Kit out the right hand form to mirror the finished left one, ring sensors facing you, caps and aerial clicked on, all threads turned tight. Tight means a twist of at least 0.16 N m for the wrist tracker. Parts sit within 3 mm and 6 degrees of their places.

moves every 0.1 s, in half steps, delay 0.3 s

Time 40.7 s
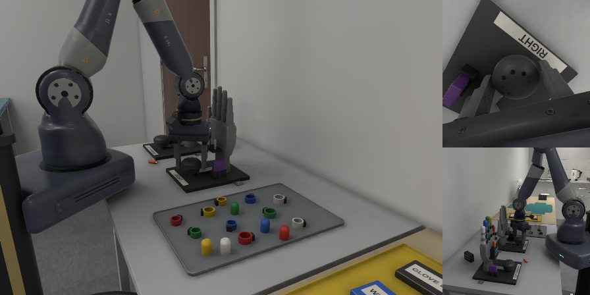C518 R479585459500600499401500515067e453447449

R500498500500408500500
R499498499500386500500
R499500499500382500500
R499500499499384501500
R500500500499382501500
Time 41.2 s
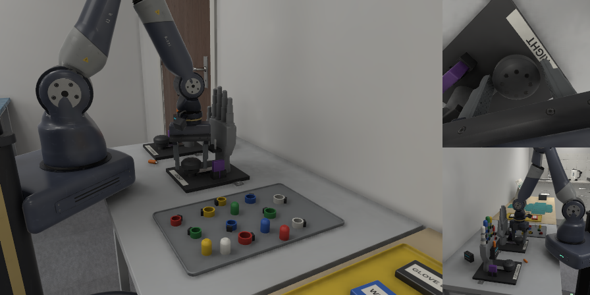C518 R479585459500600499402500480067e453447449

R500498500501384501500
R499498499501384501500
R499500499499386501500
R500500500499384501500
R500500500500384500500
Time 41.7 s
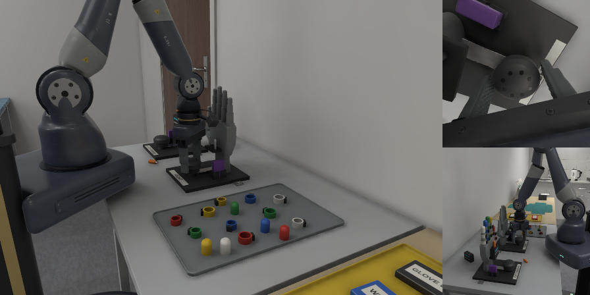C518 R479585459500600499474499403067e453447449

R500500497500382500500
R500500497499382501500
R500500500499382501500
R500500500500384500500
R500500500500382500500
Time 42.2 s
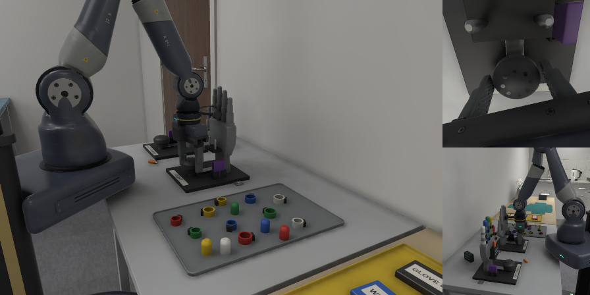C518 R479585458501600499573499432067e453447449

R500498500499384501500
R500498500499382501500
R501500499501382501500
R501500499501394501486
R500500500500434500500
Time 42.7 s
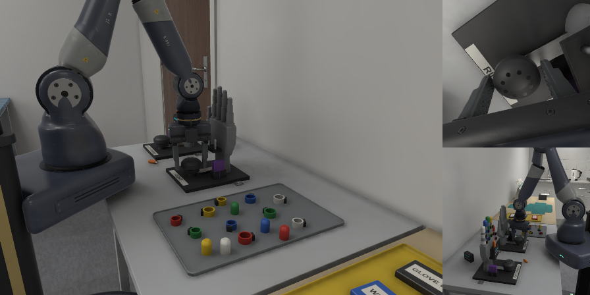C518 R479585458501600499594500535067e453447449

R499500501500476500500
hold
R497500500500508500500
R497500500500548500495
R497502500500592500500
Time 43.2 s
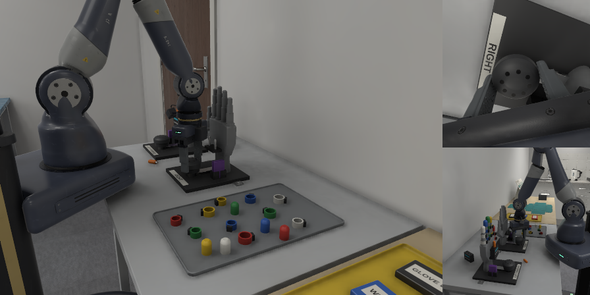C518 R479585458500600500546500589057e453447449

R497502500500614500500
R497502500500620500500
R497502500499620499500
R499502501499620499500
R499502501500620497500
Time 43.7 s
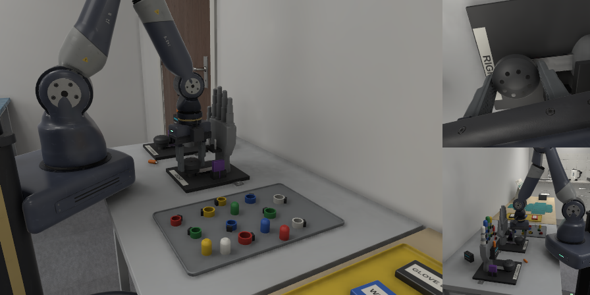C518 R479585458500600499580500560057e453447449

R499502501500620497500
R499502501500620497500
R499502501500618497500
R500502500500620497500
R501502501499620496500
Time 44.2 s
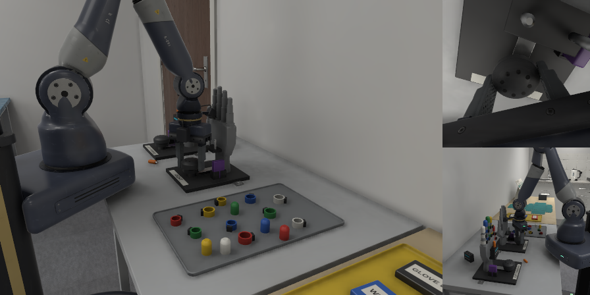C518 R479585458500600499590500456057e453447449

R501502501497618497500
R501502501499620499500
R501502501499620499500
R501502499499622499500
R501502499499618499500
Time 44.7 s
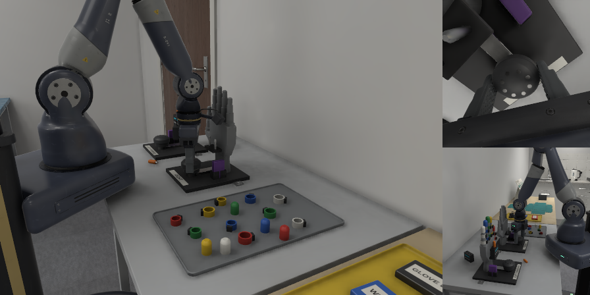C518 R479585459500600500492500400057e453447449

R501502499499618499500
R501502499499620499500
R501502499499614499500
R500502497499572499500
R500502497500530500505
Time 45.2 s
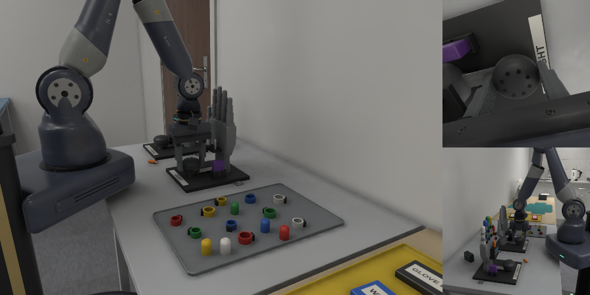C518 R479585459500600499408500461057e453447449

hold
R500500500
hold
hold
R500500500500506500511
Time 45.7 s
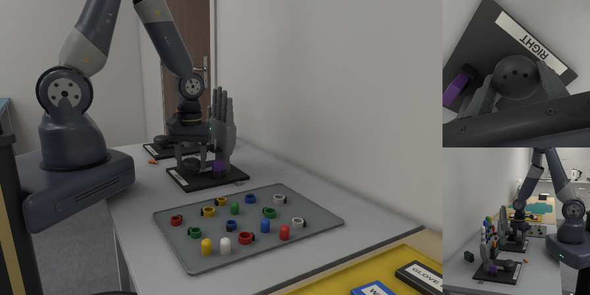C518 R479586459500600499401500512057e454448449

hold
hold
hold
R500488500
R500466500
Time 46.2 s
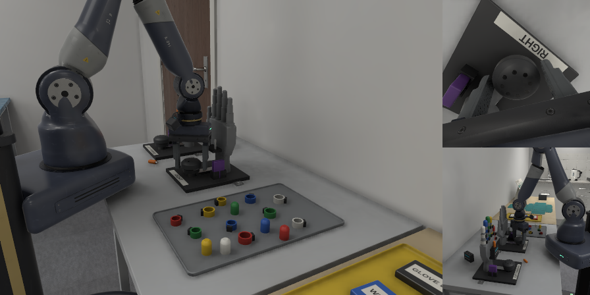C518 R479586459500600499401500514068e454448449

R494438503
R484414510497498500500
R480402520494498500500
R483402531493498501500
R490404541493498501500
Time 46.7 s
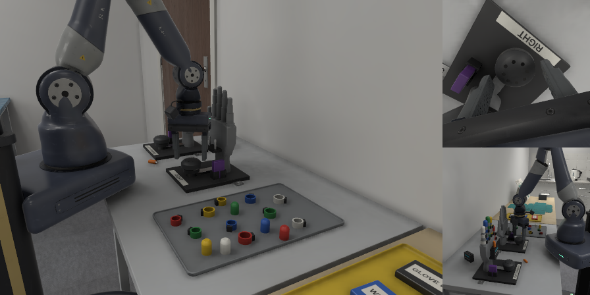C518 R478576459500600499401500515068e446444446

R499410550493496501500
R507418561492496503500
R516426572492496503500
R524440581490496501500
R528452588490498501500
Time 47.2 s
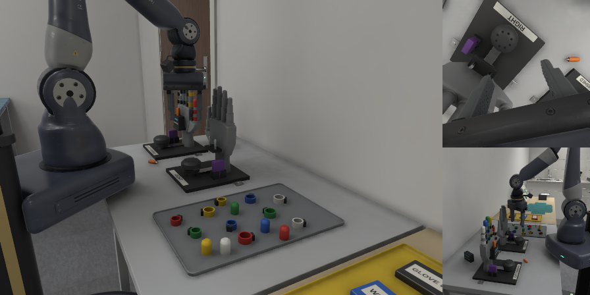C518 R476550470500600492401501512068e423437440

R534468590492498503500
R540482590492496503500
R544496592493496501500
R544510592493496501500
R544524586493498501500
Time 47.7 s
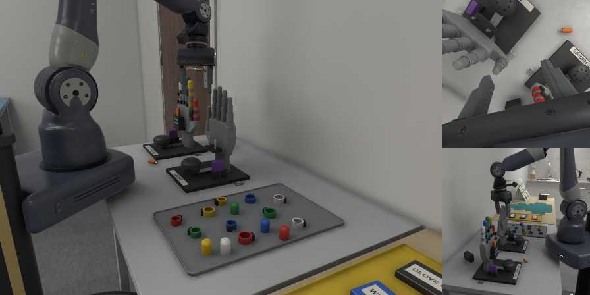C518 R483537492499599483400500509068e429439449

R544538583494498500500
R543550576494498500500
R540562568
R534574559499498499500
R530584549
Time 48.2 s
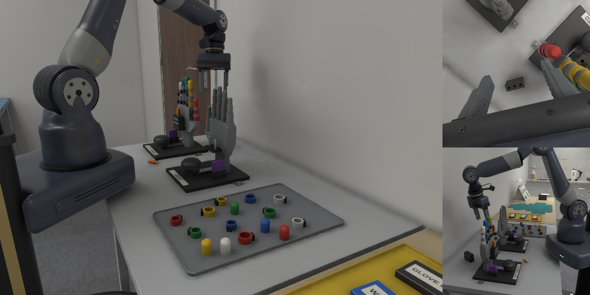C518 R495542517498597476400500506068e445451470

R524594538
R517600528
R509590517
R504572507
R501546501
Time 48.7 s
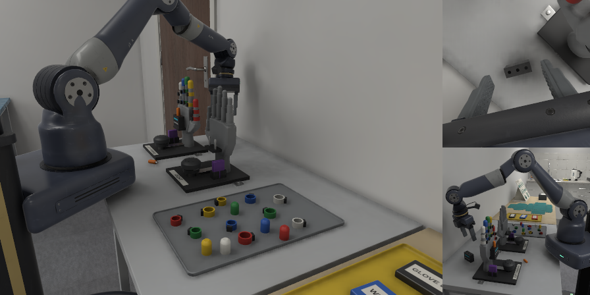C518 R503562530498596474400500506068e456469487

R500524500
R499508499
hold
hold
R501498499
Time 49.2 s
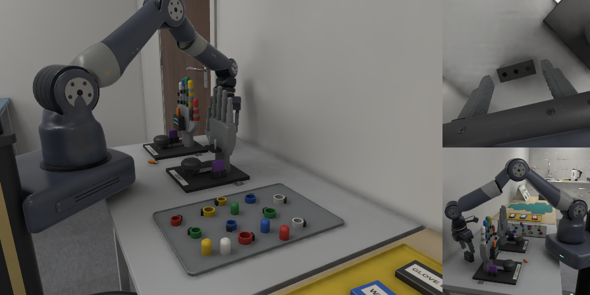C518 R505579533499597474400500505068e460478493

hold
R500506497
R500518497500502500500
R501528496
R501532499
R500526497
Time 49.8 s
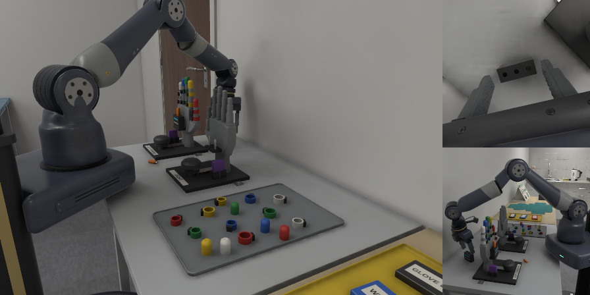C518 R505580533499597474400500505068e461479493

R499514499
R499504499500500500481
hold
hold
hold
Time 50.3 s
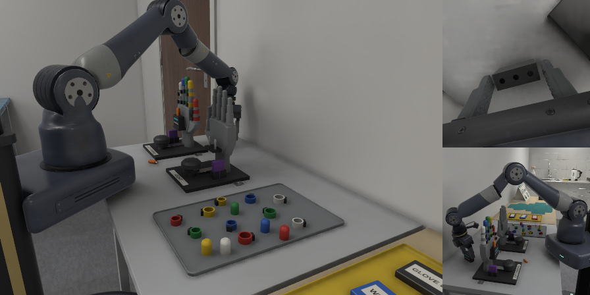C518 R505587533498597474400500506068e462482494

hold
hold
hold
hold
R500490497500498500500
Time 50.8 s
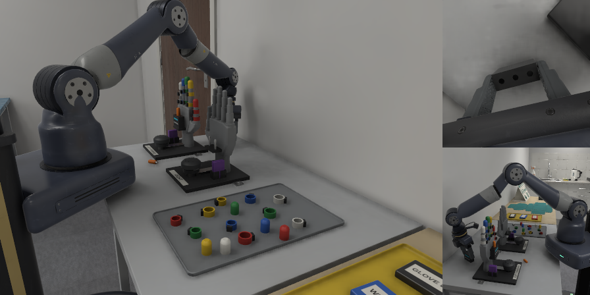C518 R505587533498597474400500506056e462483494

R499474496501496501493
R494450486503488503504
R487424470506476503500
R482408456506466503500
R480404449507460504500
R479408445507454504500
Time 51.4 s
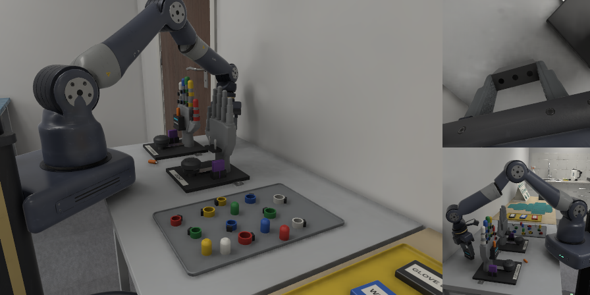C518 R505581532498597475400499502055e461478492

R479412442507450504500
R477412441507444504500
R477414438506442503500
R479418436504440501500
R479420434506436500500
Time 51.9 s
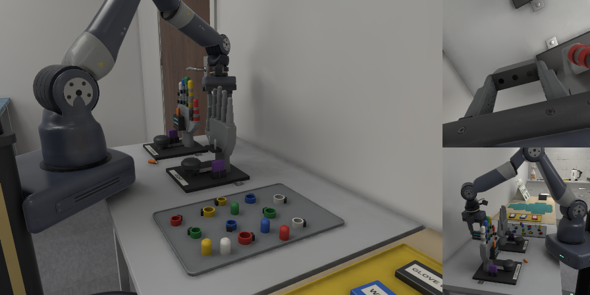C518 R499557519504598482407497463055e450456475

R479426431506438500500
R477426424504436499500
R480434418501436496500
R481444411501436496500
R486470407501438493500
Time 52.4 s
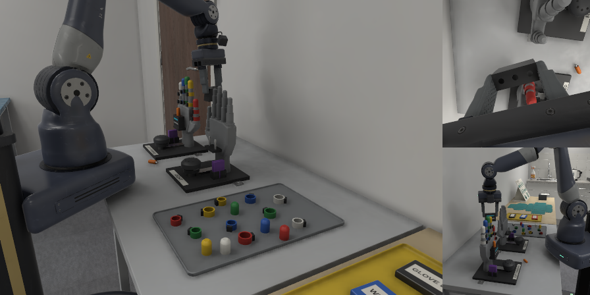C518 R493536501511599492442500418055e433441453

R493504405500440492500
R500540418499444493500
R510572439497446492500
R518590462499452490500
R520600475499456490500
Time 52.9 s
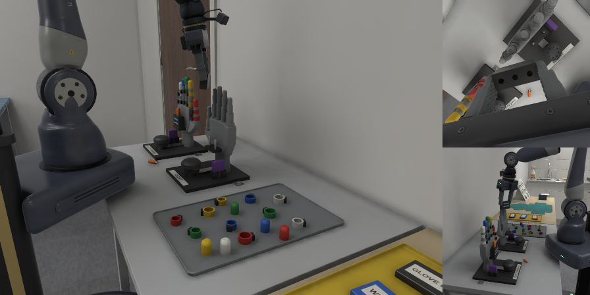C518 R489526477518598503497504400055e414436434

R520592483497464492500
R514570491497474494500
R510548496499484496500
R504524499
R503508500
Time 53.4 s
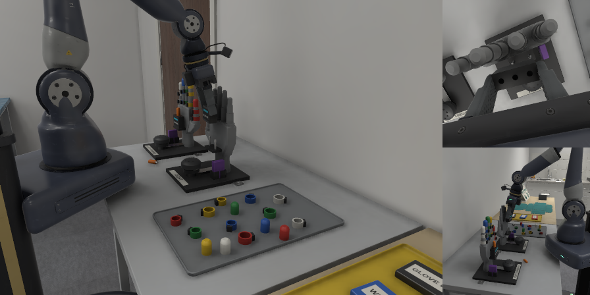C518 R492547467522597510537501407055e422436437

R500502500
hold
hold
hold
hold
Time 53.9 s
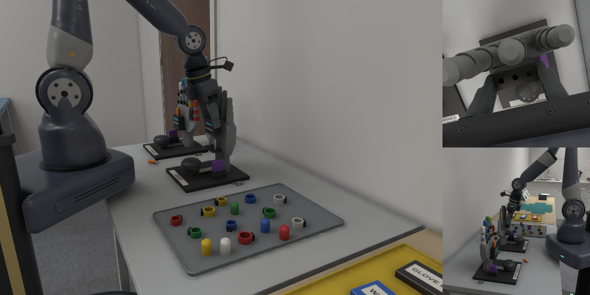C518 R494556466523597511546499411055e428437439

hold
R501500501
hold
R501500501500498500500
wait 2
R499506499
R497516497
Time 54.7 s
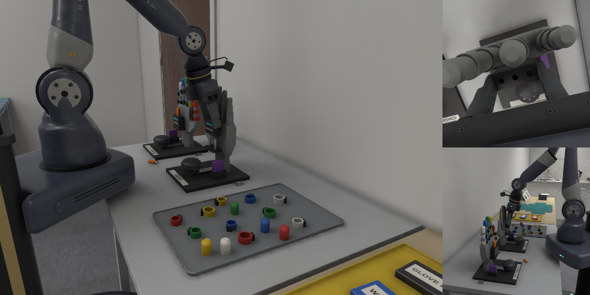C518 R494556467523597511546499411055e428437439

R499518499
R499516499
R499520499
R500526500
R500526500
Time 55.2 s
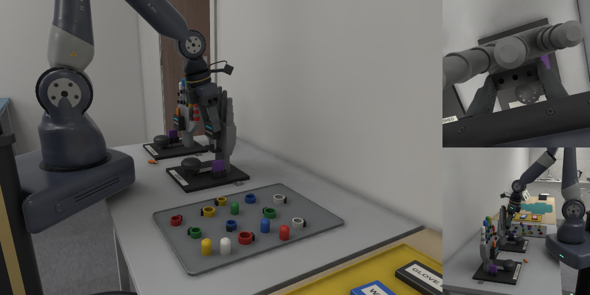C518 R494558466523597512546499411055e430438440

R500522500
R499514499
R500508500
hold
hold
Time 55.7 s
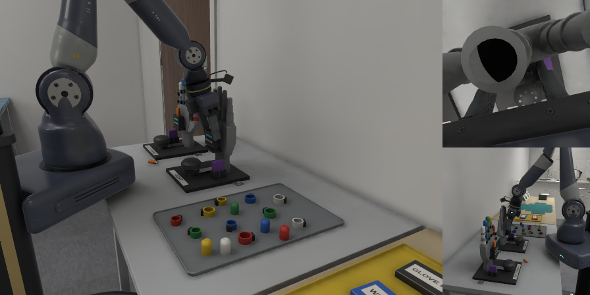C518 R494565466523597511546499411055e436439442

R500502500500502500511
hold
hold
hold
R499494499
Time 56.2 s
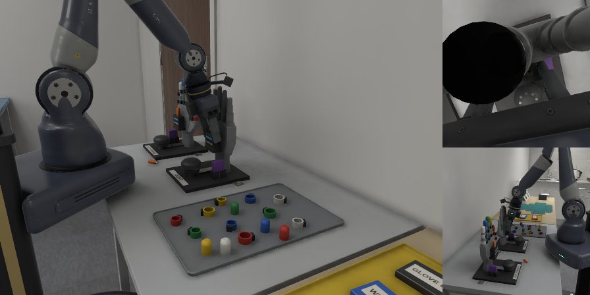C518 R494566466523597511545499411062e437440442

R494476497
R484458499499494501500
R462458521490474504500
R441472548479452507460
R431496558470442507460
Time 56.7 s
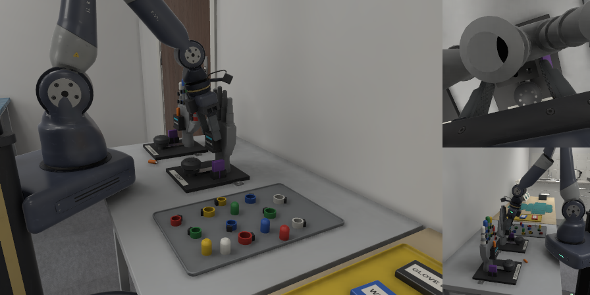C518 R493563466523597511546499411066e435439442

R428514555466438509463
R428526547465436507500
R431530538463434506500
R431532533462434504500
R435532528459434502500
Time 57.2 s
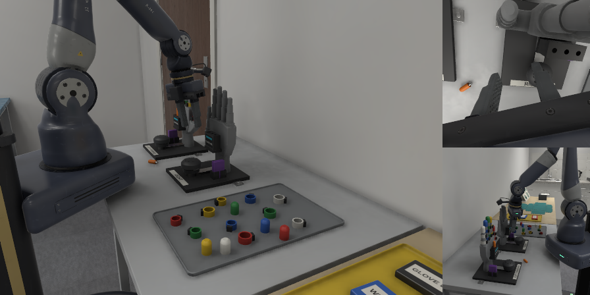C518 R477560478515599496582485444039e427438444

R441532520459434499500
R445532516460436497500
R451530513459436496500
R455530511458436492500
R459530510458436489500
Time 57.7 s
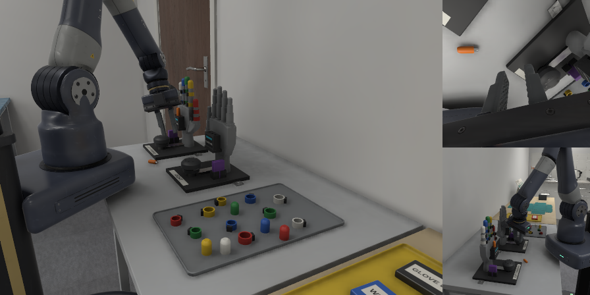C518 R459569486525592471597477511025e427442462

R460530509459436487500
R465530507459438485500
R472530506460440483500
R480532503466452486500
R490530499476466490500
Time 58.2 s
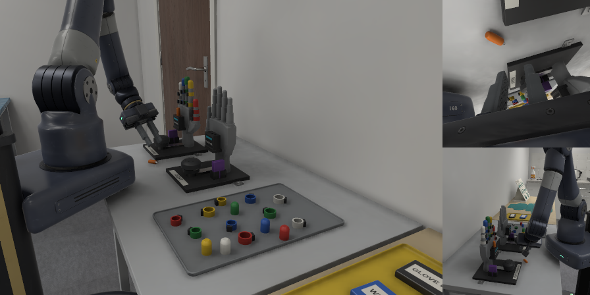C518 R449576489553576461573484567025e416452485

R497520497486480494500
R499510496494492497500
R500504497
hold
hold
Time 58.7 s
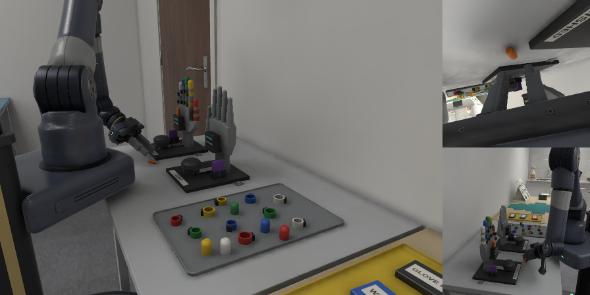C518 R444584490575557468539500592025e401466500

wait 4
R507512496
R514526494500498500500
R514530494
R510528496
R507518496
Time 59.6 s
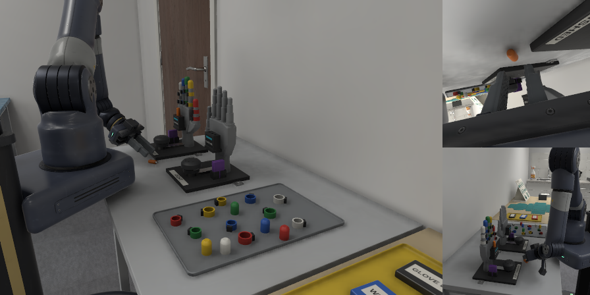C518 R444585489575557468539500592025e401468501

R503508497500500500475
hold
R501500499
hold
hold
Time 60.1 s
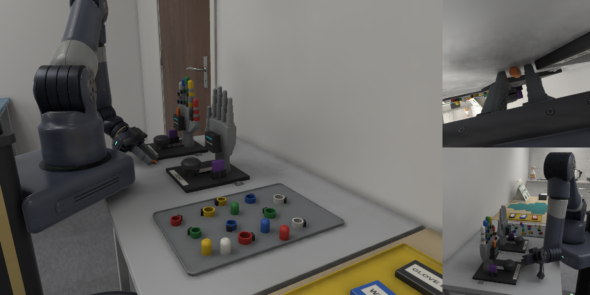C518 R447591489576557469538500592025e402474506

hold
R501498499
R503486497500502503500
R507474493500510506500
R518468479501526516500
R528468466503542525500
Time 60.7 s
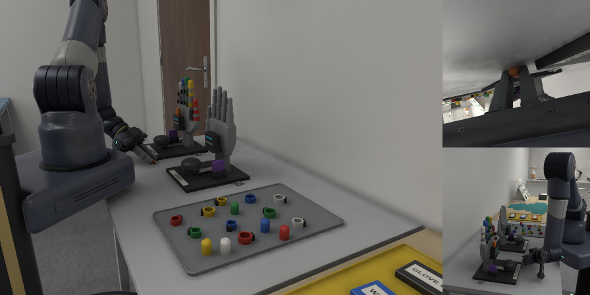C518 R447591489576557469538500592012e402474506

R527472462507550533500
R521478465511550534500
R518480467516550532500
R517480472520548531500
R516478479524546530500
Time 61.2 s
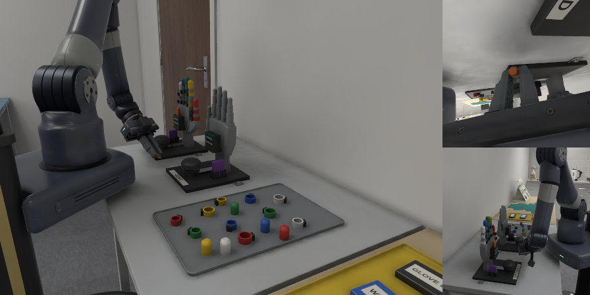C518 R451584483553570452562507578012e418460495

R514478486527544527500
R517478491533542524500
R521476496535542521500
R527472499537542517500
R531468503541540513500
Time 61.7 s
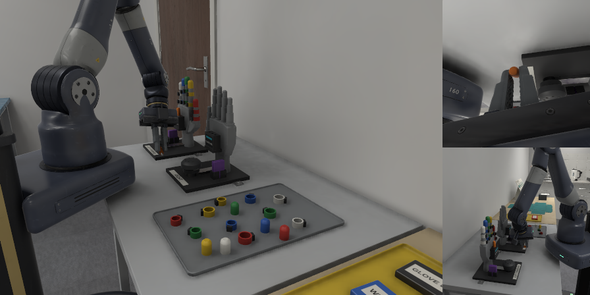C518 R455578476508589455587516547012e435449474

R538464501544540507500
R547462501544540501500
R555458498545540497500
R564456496545540491500
R571452486544542487500
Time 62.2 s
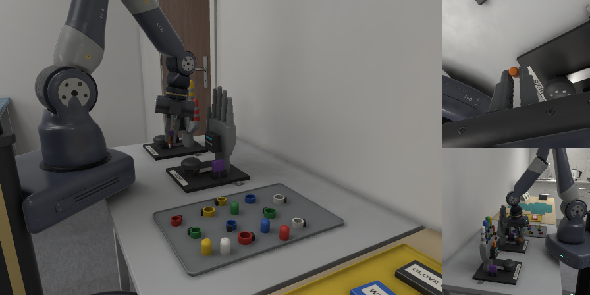C518 R463570476483598493597518517012e438442453

R576452477542544483500
R578456467538544479500
R578464459534544474500
R555486465523532480500
R532504473513522487500
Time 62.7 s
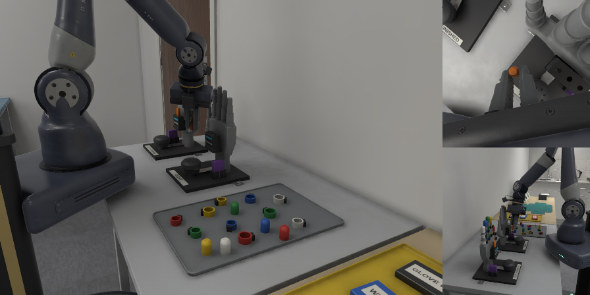C518 R481558474497592538598509484012e432438438

R516510484506512494500
R507506493
R503502497499502499500
hold
R500500500500500500500
